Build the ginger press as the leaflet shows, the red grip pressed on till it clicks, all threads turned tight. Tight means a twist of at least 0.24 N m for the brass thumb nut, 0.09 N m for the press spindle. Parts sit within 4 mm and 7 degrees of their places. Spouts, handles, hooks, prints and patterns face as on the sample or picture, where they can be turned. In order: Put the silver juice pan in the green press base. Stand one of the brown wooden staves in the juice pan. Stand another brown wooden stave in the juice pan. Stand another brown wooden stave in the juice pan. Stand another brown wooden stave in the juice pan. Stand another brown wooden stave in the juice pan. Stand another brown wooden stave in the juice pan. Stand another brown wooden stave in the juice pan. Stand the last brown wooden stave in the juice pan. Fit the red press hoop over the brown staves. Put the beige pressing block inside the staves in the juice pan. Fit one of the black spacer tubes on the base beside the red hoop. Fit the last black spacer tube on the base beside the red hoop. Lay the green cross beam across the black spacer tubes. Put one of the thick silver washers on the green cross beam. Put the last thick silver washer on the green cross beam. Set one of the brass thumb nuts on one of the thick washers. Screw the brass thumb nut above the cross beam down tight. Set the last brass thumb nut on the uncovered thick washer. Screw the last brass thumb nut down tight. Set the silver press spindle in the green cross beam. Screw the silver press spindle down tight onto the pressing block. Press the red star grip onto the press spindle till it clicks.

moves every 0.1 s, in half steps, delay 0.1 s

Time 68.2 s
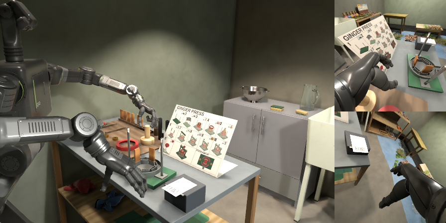C517 R471613425500600500600500496096t515488623i521606624m504606625r487607622l472604602e386551377 L475619591496582443401505514042t515483624i523427625m506425625r490460566l479461559e384563643

L469492636521456492500t500491500i500505500m500504500
L469502636521456495500t500495500m500504500
L472514636521456498500i500504500
L472524636520458502500i500501500
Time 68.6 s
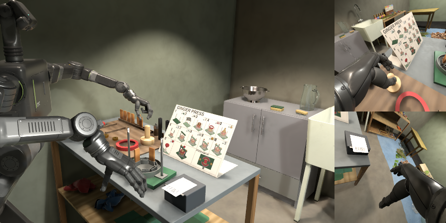C517 R471613425500600500600500496096t515488623i521606624m504606625r487607622l472604602e386551377 L469618619516589458402511485026t515474624i523434625m506433625r490460566l479461559e366557648

L475528634521458504500t500498500i500501500
L473530635523456505500t501493498i500503499m500503499r500500499l500500499
L473530635524454504500t500499500i501500500m500500501r500500501l500500501
L475528634524456504500t500496499i500502499m500502499r500500499l500501500
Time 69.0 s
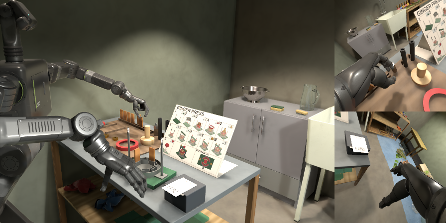C517 R471613426500600500600500496096t515488623i521606624m504606625r487607622l472604602e386551377 L464624646524594477410513458020t515471624i523437625m506435625r490460565l479461559e358555649

L476526629521458504500t500501501i500498501m500499501r500500501l500500501e501500501
L479526624521460504500e511502500
L484518595517468502500
L490514562513478501500t500501500
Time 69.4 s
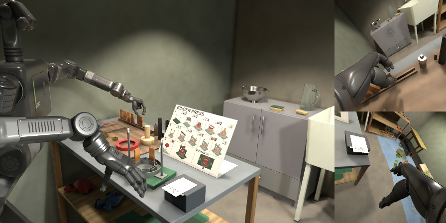C517 R471613426500600500600500496096t515488623i521606624m504606625r487607622l472604602e386552377 L459630672525597498425518437021t515471624i524435626m506435626r490460566l478461560e357555649

L495506531507488501500
hold
L500498500
hold
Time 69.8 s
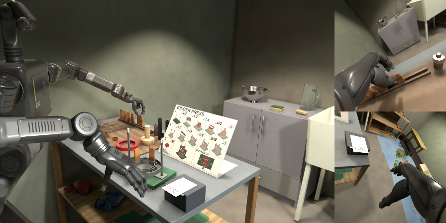C517 R471613426500600500600500496096t515488623i521606624m504606625r487607622l472604602e386552377 L458631679525597504429521432022t515472624i524435626m506434626r490460566l478461560e358556649

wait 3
L501500496
hold
hold
L501498499
hold
hold
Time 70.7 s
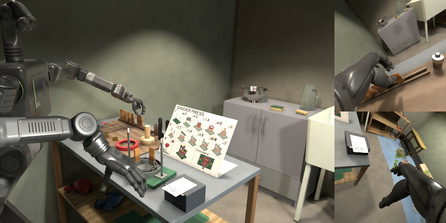C517 R471613426500600500600500496096t515488623i521606624m504606625r487607622l472604602e386552377 L458631678524597504429521432022t515472624i524435626m506434626r490460566l478461560e359556649

L503508500
L503518500
L501530501
L501532501500498500500
L500528500
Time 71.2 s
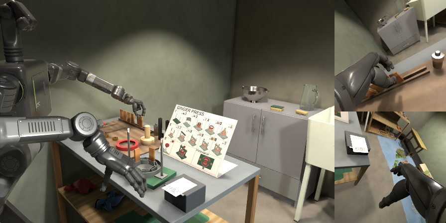C517 R471613426500600500600500496096t515488623i521606624m504606625r487607622l472604602e386552377 L459636678524597504429520432022t515472624i524435626m506434626r490460566l478461560e361558649

L501518499
hold
hold
hold
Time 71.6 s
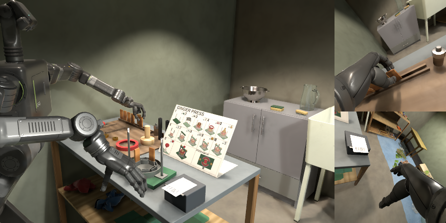C517 R471613426500600500600500496096t515488623i521606624m504606625r487607622l472604602e386552377 L459639678524597504430520432022t515472624i524435626m506434626r490460566l478461560e362559649

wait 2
Lt500496500i500506499m500506499
hold
Li500506500m500506500
Lt500496500i500504500m500505500
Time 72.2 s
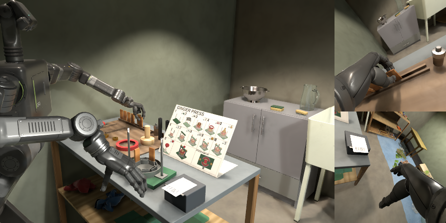C517 R471613426500600500600500496096t515488623i521606624m504606625r487607622l472604602e386552377 L459639678524597504430520432014t515469624i524440625m506440625r490460566l478461560e362559649

Li500504500m500504500
Lt500496500i500505500m500505500
Lt500496500i500505500m500505500
Lt500501500i500503500m500505500
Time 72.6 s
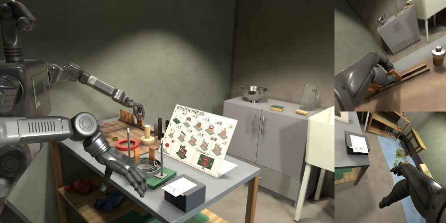C517 R471613426500600500600500496096t515488623i521606624m504606625r487607622l472604602e386552377 L459639678524597504430520432007t515466624i524444626m506444626r490460566l478461560e362559649

Lt500493498i499503499m500503498r500500499l500500499
Lt501484494i498506497m499505496r500500497l501500497
Lt502476491i498508496m499507495
Lt502479492m499508495r500500497
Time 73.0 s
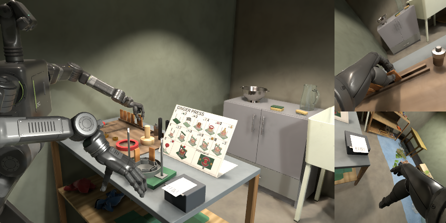C517 R471613426500600500600500496096t515488623i521606624m504606625r487607622l472604602e386552377 L459639678524597504430520432004t515465624i523445625m506446625r490460565l479461558e362559649

L500492500i498510496m500510495r500500497l501500497
L500482500
L501458499r500500497
L503430494500502500500m498510495r500500497l500500498
